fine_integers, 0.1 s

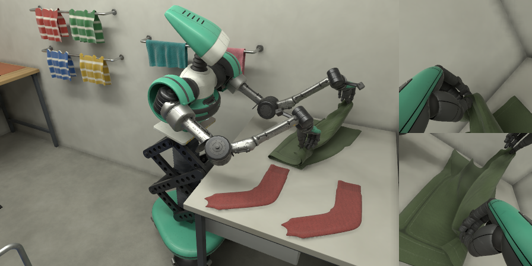R 543 70 277, -5 4 -100, 13 99 4, 0, tips 15 47 121, 20 59 126, 4 55 125, -13 51 122, -28 54 109. L 636 421 363, 7 27 -96, -23 -93 -28, 0, tips 18 -49 121, 21 -60 126, 4 -50 124, -13 -49 122, -28 -51 110. Base. Camera 809 -1055 976, -50 71 -50, 83 56 -4
54286,6957,27716,-1996,-30768,-610,0,1496,4730,12100,2004,5850,12558,353,5545,12469,-1259,5130,12165,-2799,5373,10939,63586,42107,36332,-28384,3443,-474,0,1807,-4903,12111,2106,-6001,12621,365,-4997,12389,-1261,-4921,12180,-2755,-5126,10962,0,0,0

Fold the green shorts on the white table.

54493,6832,26977,-1853,-30266,-366,0,2128,7971,9987,1958,3337,11424,429,4466,11887,-1243,5182,12194,-2791,5369,10940,64511,42202,34563,-28815,3497,-391,0,2170,-8087,9981,1967,-3235,11289,521,-4185,11877,-1261,-4913,12180,-2761,-5119,10962,5,-5,-1
